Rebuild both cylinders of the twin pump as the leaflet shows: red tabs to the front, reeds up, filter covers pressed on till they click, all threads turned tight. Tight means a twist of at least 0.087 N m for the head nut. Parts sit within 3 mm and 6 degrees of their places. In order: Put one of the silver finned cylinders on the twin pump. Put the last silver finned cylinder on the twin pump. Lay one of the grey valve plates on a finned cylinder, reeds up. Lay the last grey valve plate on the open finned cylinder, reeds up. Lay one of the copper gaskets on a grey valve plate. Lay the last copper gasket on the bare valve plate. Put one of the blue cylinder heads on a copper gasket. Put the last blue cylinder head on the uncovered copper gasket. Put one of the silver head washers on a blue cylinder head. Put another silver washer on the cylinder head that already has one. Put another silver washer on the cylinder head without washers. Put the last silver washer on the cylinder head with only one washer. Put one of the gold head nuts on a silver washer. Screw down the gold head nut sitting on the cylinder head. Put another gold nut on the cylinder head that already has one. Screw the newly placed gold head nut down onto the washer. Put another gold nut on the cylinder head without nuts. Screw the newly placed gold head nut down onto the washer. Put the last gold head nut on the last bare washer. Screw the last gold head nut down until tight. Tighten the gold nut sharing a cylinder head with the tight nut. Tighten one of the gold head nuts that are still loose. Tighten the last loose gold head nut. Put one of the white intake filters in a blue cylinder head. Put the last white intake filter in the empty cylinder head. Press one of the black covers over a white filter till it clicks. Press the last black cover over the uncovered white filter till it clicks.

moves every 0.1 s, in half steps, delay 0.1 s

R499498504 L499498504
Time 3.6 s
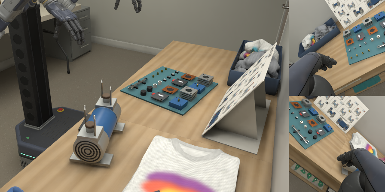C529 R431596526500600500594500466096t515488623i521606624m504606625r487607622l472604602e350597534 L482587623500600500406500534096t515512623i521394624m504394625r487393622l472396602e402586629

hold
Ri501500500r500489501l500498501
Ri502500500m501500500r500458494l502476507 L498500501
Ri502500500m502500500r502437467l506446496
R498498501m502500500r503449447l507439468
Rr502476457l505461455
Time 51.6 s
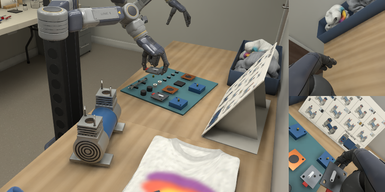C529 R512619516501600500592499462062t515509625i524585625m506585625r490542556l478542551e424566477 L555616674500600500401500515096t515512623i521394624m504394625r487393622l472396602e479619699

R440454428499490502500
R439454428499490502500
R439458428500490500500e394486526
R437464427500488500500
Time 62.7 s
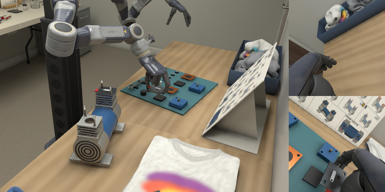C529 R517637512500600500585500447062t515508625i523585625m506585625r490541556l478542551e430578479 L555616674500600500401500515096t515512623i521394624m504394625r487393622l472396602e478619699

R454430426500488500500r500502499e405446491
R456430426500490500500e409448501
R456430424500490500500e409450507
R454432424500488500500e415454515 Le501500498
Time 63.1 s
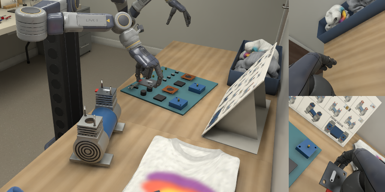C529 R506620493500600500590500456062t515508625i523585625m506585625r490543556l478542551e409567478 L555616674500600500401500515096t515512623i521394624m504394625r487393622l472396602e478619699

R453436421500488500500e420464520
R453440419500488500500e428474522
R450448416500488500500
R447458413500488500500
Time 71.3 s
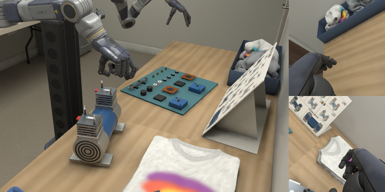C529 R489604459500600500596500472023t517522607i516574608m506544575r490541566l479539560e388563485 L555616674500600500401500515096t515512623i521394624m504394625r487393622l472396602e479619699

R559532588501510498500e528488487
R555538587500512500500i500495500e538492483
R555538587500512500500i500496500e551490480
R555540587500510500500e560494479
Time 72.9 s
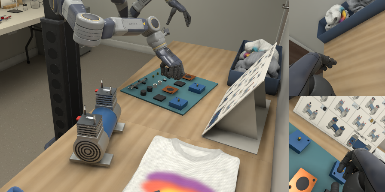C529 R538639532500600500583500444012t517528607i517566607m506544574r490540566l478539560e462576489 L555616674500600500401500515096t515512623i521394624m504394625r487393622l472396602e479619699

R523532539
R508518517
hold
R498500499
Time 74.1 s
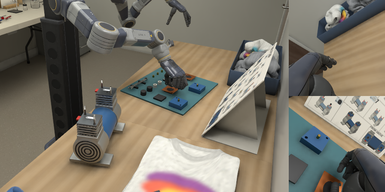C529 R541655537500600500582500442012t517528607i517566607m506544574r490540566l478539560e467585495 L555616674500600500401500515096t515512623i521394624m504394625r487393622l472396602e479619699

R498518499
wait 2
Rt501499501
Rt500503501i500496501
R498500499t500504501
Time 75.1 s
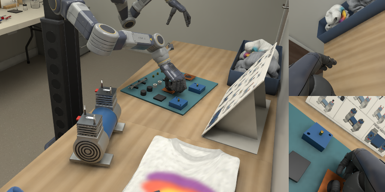C529 R541657537500600500582500442004t517533606i518560608m506544574r490540566l478539560e467586496 L555616674500600500401500515096t515512623i521394624m504394625r487393622l472396602e479619699

Rt500502500i500495500
Rt500499500i500499500
Rt500502499i501497498m500500499r500500499l501500498
Rt500504497i501496496m500500497r500500497l501500497
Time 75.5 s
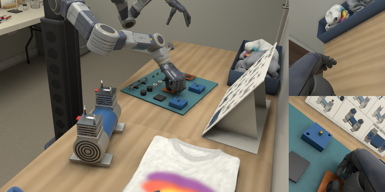C529 R541657537500600500582500442003t518533606i519557608m506544574r490540566l479539560e467586496 L555616674500600500401500515096t515512623i521394624m504394625r487393622l472396602e479619699

Rt501505497i501495496
R498500499t500506497i501493496m500500497r500500497l501500497
Rm500500497r500500497
R498502499m500500497l500500498
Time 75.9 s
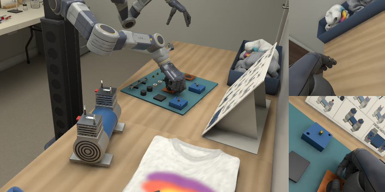C529 R541657537500600500582500442002t518534606i518558608m507544570r490540562l479539556e467586496 L555616674500600500401500515096t515512623i521394624m504394625r487393622l472396602e479619699

Rm500500497r500500497l500500498
hold
R498500499m500500497r500501497l500501498
hold
R498502499m500500497r500501498l500501498
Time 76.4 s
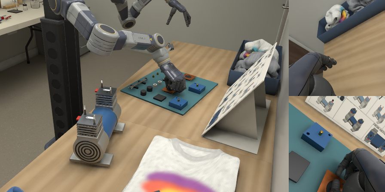C529 R541657537500600500582500442002t518534606i518558608m507544566r491541558l479540553e467586496 L555616674500600500401500515096t515512623i521394624m504394625r487393622l472396602e479619699

hold
Rm500501498r499501498l500501499
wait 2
R495482497r500502499l500501499
R490462491500498500500
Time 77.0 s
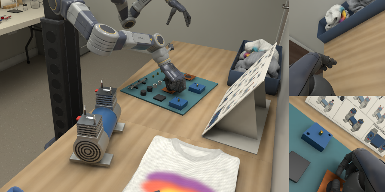C529 R541656537500600500582500442003t518534606i518557608m507545563r490542556l478541551e467586495 L555616674500600500401500515096t515512623i521394624m504394625r487393622l472396602e479619699

R473446470500494500500e468466467
R455442451500490500500e443458452
R444442439500488500500e423456446
R441444435500488500500e409456447
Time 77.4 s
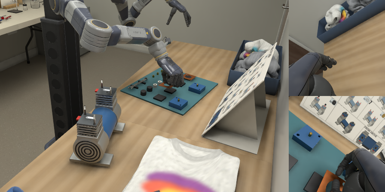C529 R533644528500600500585500448003t518534607i518557608m507545563r490543555l478542551e455577486 L555616674500600500401500515096t515512623i521394624m504394625r487393622l472396602e478619699

R439446432500488500500e404454456
R441446435500486500500e398454464
R441446435500486500500e395452474
R441446435500488500500e394452486
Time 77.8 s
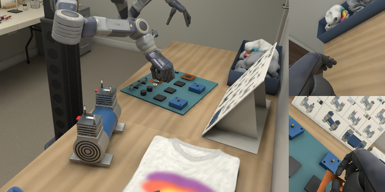C529 R522633515501600500590499456003t518534607i518557608m507545563r490543555l478542551e433567478 L555616674500600500401500515096t515512623i521394624m504394625r487393622l472396602e479619699

R441446435501488502500e396454495
R441446435501488502500e394454503
R441448433500488500500e397456514
R439448432500486500500e403468522
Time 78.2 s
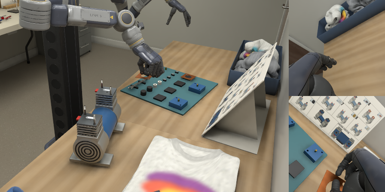C529 R509621500500600500593500464003t518534607i518557608m507545563r490543555l478542551e409557479 L555616674500600500401500515096t515512623i521394624m504394625r487393622l472396602e478619699

R439452434500486500500e408480527
R438454432500486500500
R434464429500486500500
R435474427500486500500
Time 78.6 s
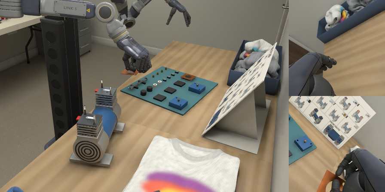C529 R496611485501600500596499474003t518534607i518557608m507545563r490543555l478542551e390555485 L555616674500600500401500515096t515512623i521394624m504394625r487393622l472396602e479619699

R435488427499486502500e448528525
R436500429499488502500e459530522
R450510445500490500500e473530516
R466514464e483522510
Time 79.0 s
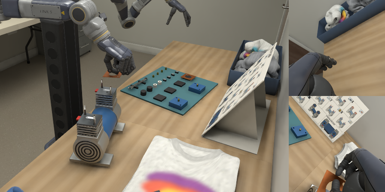C529 R482610469501600500598499482003t518534607i518557608m507545563r490543555l478542551e380562490 L555616674500600500401500515096t515512623i521394624m504394625r487393622l472396602e479619699

R484510483499496502500
R495504497499498502500
hold
hold
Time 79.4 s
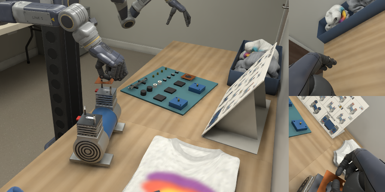C529 R479612466500600500599500485003t518534607i518557608m507545563r490543555l478542551e379564491 L555616674500600500401500515096t515512623i521394624m504394625r487393622l472396602e478619699

R499500504501502502500
R499504504503502505500
R499506502503502505500
R501506502503502505500
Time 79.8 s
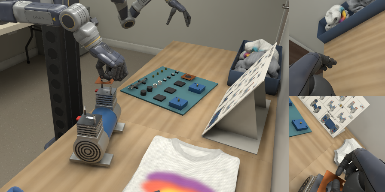C529 R479613466497600502599503484003t518534607i518557608m507545563r490543555l478542551e380563490 L555616674500600500401500515096t515512623i521394624m504394625r487393622l472396602e478619699

R501506502503502505500
R499504502501502504500
hold
hold
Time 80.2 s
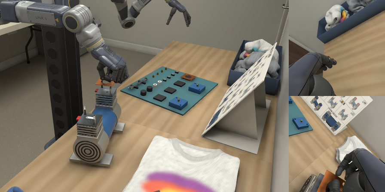C529 R479614466495600503598506483003t518534607i518557608m507545563r490543555l478542551e382562489 L555616674500600500401500515096t515512623i521394624m504394625r487393622l472396602e478619699

R499504504
R499510502
R499512502
R498510501
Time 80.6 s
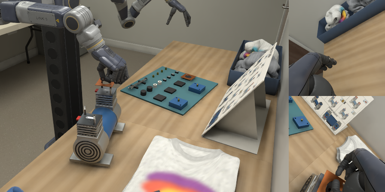C529 R479615467494600503598506483003t518534607i518557608m507545563r490543555l478542551e382563489 L555616674500600500401500515096t515512623i521394624m504394625r487393622l472396602e478619699

hold
hold
hold
R500510500
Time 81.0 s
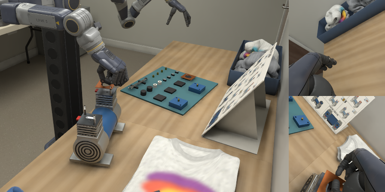C529 R479616467495600503598506483003t518534607i518557608m507545563r490543555l478542551e382563489 L555616674500600500401500515096t515512623i521394624m504394625r487393622l472396602e478619699

R500524500
R498526501
R498522501e498504499
R498512501
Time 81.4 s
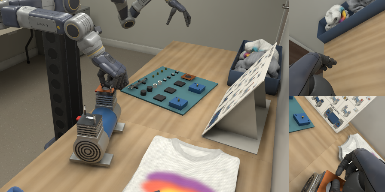C529 R479621467495600503598506483003t518534607i518557608m507545563r490543555l478542551e382566489 L555616674500600500401500515096t515512623i521394624m504394625r487393622l472396602e478619699

hold
hold
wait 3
R498500499
hold
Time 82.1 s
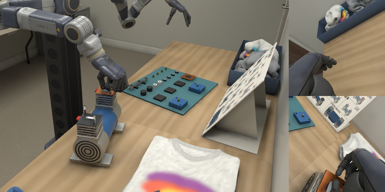C529 R479622466495600503598506483003t518534607i518557608m507545563r490543555l478542551e382566489 L555616674500600500401500515096t515512623i521394624m504394625r487393622l472396602e479619699

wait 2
Rt500503498i501496498
Rt499500500i500499500
Rt500498500i500502500
Rt500496501i499503500
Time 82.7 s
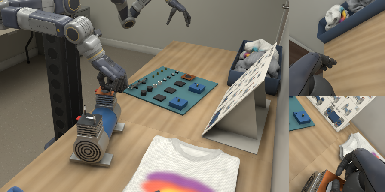C529 R479622466495600503598506483003t517533607i518557608m507545563r490543555l478542551e382566489 L555616674500600500401500515096t515512623i521394624m504394625r487393622l472396602e479619699

Rt500495501i499506500m500500501
Rt500496500i499507500m500499505r500499502l500499501
R499500502m500500506r500498506l501498505
Rt500499499m500500506r500498504l500498504
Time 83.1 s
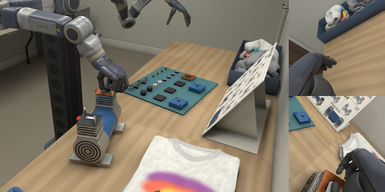C529 R479622466495600503598506483011t517528607i518564608m507544566r490543557l478541551e382566489 L555616674500600500401500515096t515512623i521394624m504394625r487393622l472396602e479619699

Rm500500506r500498507l501498506
Ri500501500
R498484501m500499503r500499505l501500504
R499458504r500500503l500500502
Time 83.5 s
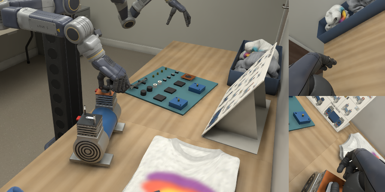C529 R479622466495600503598506483013t517528606i517566608m507544573r490540564l479539558e382565489 L555616674500600500401500515096t515512623i521394624m504394625r487393622l472396602e479619699

R513444520500502500500r500500502
R537450549499506498500e519458491
R554466570497508495500e533456486
R561484581497508495500e546460481
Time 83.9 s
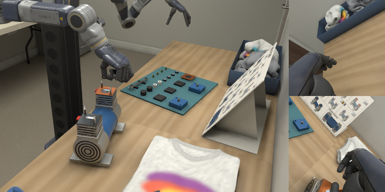C529 R485612473496600502598505480012t517528606i517566608m507543574r490540566l478539559e385557487 L555616674500600500401500515096t515512623i521394624m504394625r487393622l472396602e479619699

R565496583499510496500e556464478
R565504583499510496500
R563510581499510496500
R563514581499510498500
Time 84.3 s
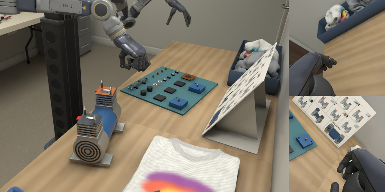C529 R501612493499600501596501472012t517528606i517566608m507543574r490540566l478539559e400551482 L555616674500600500401500515096t515512623i521394624m504394625r487393622l472396602e479619699

R563518581499510498500e603494478
R563522581499510498500e610500484
R561526581501510498500e617510494
R562528579501510498500e621518503
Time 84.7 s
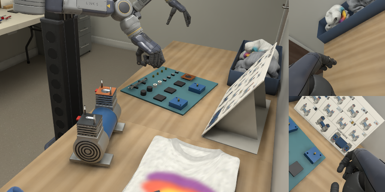C529 R516617511500600500594500465012t517528606i517566608m507543574r490540566l478539559e424551479 L555616674500600500401500515096t515512623i521394624m504394625r487393622l472396602e479619699

R562530579500510500500e623522512
R562530579500510500500e624526525
R560530578501510498500e615524535
R560528578501508498500e610522546
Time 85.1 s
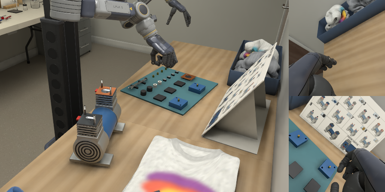C529 R528623526500600500591501459012t517528606i517566608m507543574r490540566l478539559e451556483 L555616674500600500401500515096t515512623i521394624m504394625r487393622l472396602e479619699

R562528579500508500500
R560528578500510500500
R560530576499510498500e590530567
R560528576499508498500e583524576
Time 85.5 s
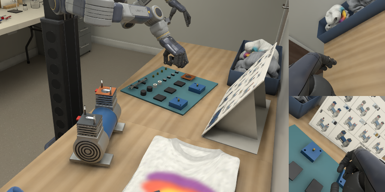C529 R542630543499600501588501453012t517528606i517566608m507543574r490540566l478539559e473562497 L555616674500600500401500515096t515512623i521394624m504394625r487393622l472396602e478619699

R560528578500508500500e577524583
R560528578500510500500e566528586
R560530576501510498500e560528593
R558530576501508498500
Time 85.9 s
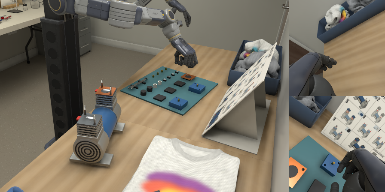C529 R556636560499600500585501447012t517528606i517566608m507543574r490540566l478539559e488568516 L555616674500600500401500515096t515512623i521394624m504394625r487393622l472396602e479619699

R549528563501506498500
R534528542501506498500
R517522521
R504508507
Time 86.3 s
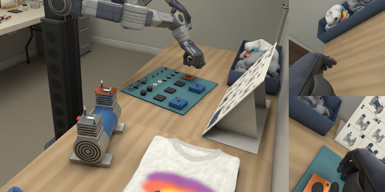C529 R566644573499600500582501443013t517528606i517566608m507543574r490540566l478539559e494574530 L555616674500600500401500515096t515512623i521394624m504394625r487393622l472396602e479619700

hold
hold
hold
hold
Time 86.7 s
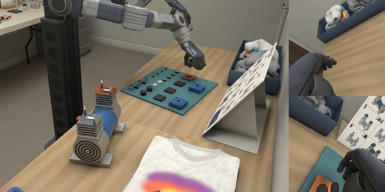C529 R566644573500600500582500443012t517528606i517566608m507543574r490540566l478539559e494574530 L555616674500600500401500515096t515512623i521394624m504394625r487393622l472396602e479619700

hold
hold
R499498498
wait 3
R496518499
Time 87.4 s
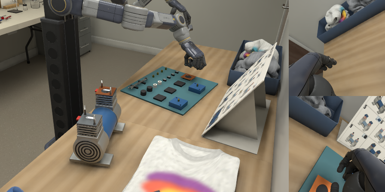C529 R567644573500600500582500443012t517528606i517566608m507543574r490540566l478539559e494574530 L555616674500600500401500515096t515512623i521394624m504394625r487393622l472396602e479619700

R496536499e501514511
R496544499
R496542499
R496540499
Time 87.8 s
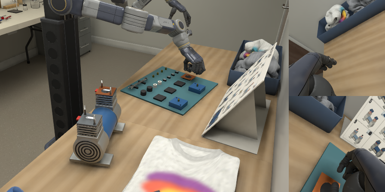C529 R566653573500600500582501443012t517528606i517566608m507543574r490540566l478539559e493578532 L555616674500600500401500515096t515512623i521394624m504394625r487393622l472396602e479619699

R498532499
R497518497
hold
hold
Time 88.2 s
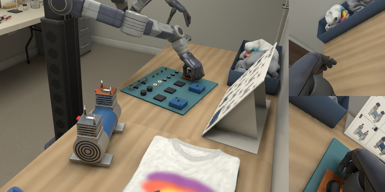C529 R566657573500600500582500443012t518528606i517566608m507543574r490540566l478539559e493581532 L555616674500600500401500515096t515512623i521394624m504394625r487393622l472396602e479619699

hold
R498500499t500505501i501495500
hold
Rt500504500i500495500
Rt500502500i500495500
Ri500495500
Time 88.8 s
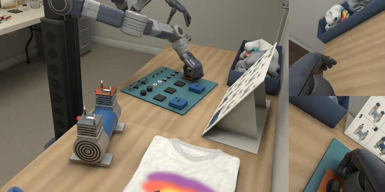C529 R566657573500600500582500443005t517532606i518561608m507543574r490540566l478539559e493581533 L555616674500600500401500515096t515512623i521394624m504394625r487393622l472396602e479619699

Rt500502501i501495500
Rt500503501i501495500
Rt500499500i500499499
Rt500501499i500497498r500500499
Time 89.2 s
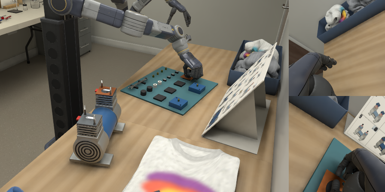C529 R566657573500600500582500443002t517533607i519557609m507543574r490540566l478539559e493581533 L555616674500600500401500515096t515512623i521394624m504394625r487393622l472396602e479619699

Rt501504497i501495496m500500497r500500497l501501498
R496502499t501506498i501494497
Rt501505498m500500497r500500497l501501497
Rm500500497r500500497
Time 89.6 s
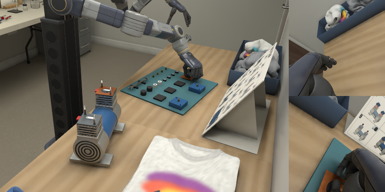C529 R566657573500600500582500443002t517534606i518557608m507543571r490540564l479540557e493581533 L555616674500600500401500515096t515512623i521394624m504394625r487393622l472396602e479619699

R499500498m500500497r500500497l500500498
Rm500500497r500500497l500500498
Rm500500497r500500497l500500498
R496500499
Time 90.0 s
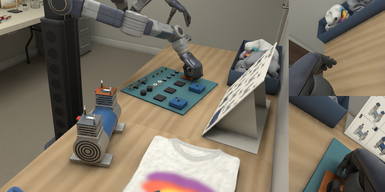C529 R566657573500600500582500443002t517534606i518557608m507543568r490540560l479540555e493581533 L555616674500600500401500515096t515512623i521394624m504394625r487393622l472396602e479619699

Rm500500497r500501497l500501498
hold
R497490497
R494470492m500501498r499501499l500501498
